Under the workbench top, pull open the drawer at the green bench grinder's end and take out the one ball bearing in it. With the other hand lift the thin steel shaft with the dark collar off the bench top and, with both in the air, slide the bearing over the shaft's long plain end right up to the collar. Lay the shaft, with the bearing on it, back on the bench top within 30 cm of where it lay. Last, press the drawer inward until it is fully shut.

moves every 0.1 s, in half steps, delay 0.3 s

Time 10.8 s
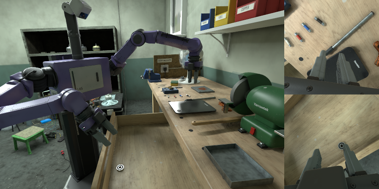C518 R467587381557582502470523407050e352552359 L578557477501600501574500432026e497484495

R530508521484474535500 L526526496500532498500
R511526501488476536500 L526526497500532500500
R494542483493476537500 L526528496500532500500
R477560467497476538500e522504507 L526528497500532500500
R464572457499478537500e512514507 L526526496500532500500
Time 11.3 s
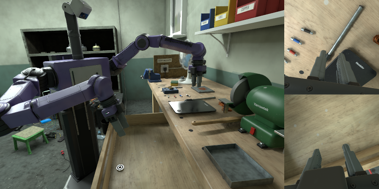C518 R478585389534594498487502401050e381551359 L584563476501600501554500416026e503491496

R460584455501480535500e504522507 L524524496500530500500
R464588457502484531500e504524509 L520522497500526498500
R477582473501490520500e502528510 L516518498500520498500
R489566488e502526510 L512512499500516498500
R496540499
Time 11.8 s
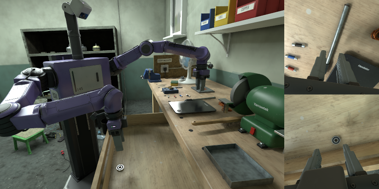C518 R472600381507600500504499400050e388551360 L590569475501600500531500405026e509500497

L502502500
R500502500 L500500500500500500500
hold
hold
R502522500500500500494 L500524500500500500497
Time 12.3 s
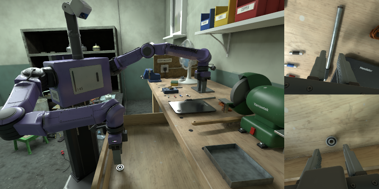C518 R470611379500600500507500400050e388556362 L592571475502600500523500403026e511504497

R504544499 L500546500500500500497
R504560501e503530514 L500560500
R504558499e503530514 L502554500
R502548500e501526512 L502546501
R500538500 L500536502
